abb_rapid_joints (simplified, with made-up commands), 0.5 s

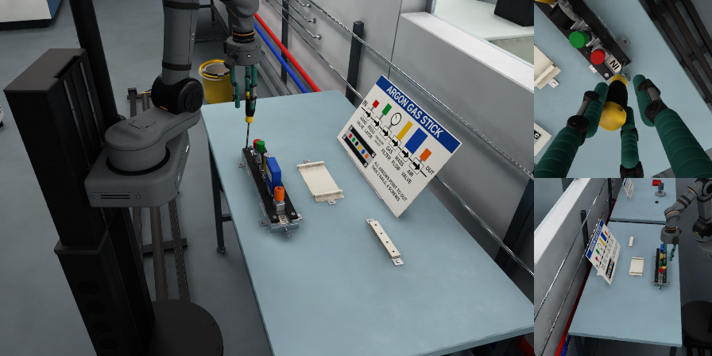R joints -56 2 6 122 -16 61 -71, 306 350 217, 0 1 -100, -95 -32 -1, 37. Torso joints 787. Base. Camera 384 -911 846, -1 81 -59, 100 1 0
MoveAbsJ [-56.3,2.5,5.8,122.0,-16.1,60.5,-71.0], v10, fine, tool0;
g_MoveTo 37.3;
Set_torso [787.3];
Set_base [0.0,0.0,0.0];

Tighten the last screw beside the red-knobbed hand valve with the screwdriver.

MoveAbsJ [-63.2,13.6,6.4,122.3,-16.0,59.4,-39.2], v100, fine, tool0;
g_MoveTo 28.4;
Set_base [0.0,0.1,0.0];
